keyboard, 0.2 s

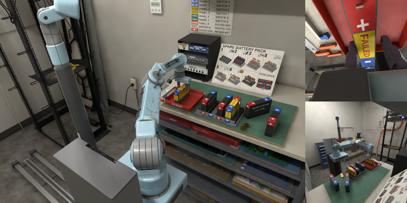R 115 731 1276, 0 100 -1, 80 0 -60, 45. Base. Camera 836, -5 54 84, 100 9 0

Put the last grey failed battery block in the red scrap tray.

> r30
